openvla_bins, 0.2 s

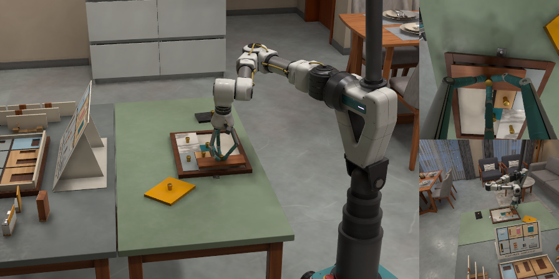R 43 68 2319, -3 84 54, -96 -17 22, 9, tips 0 -12 198, 9 5 198, -9 6 198. Base. Camera 1121, -1 -90 -44

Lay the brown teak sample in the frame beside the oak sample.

128 132 129 134 128 130 0 128 128 128 128 128 128 128 128 128 128 128 128
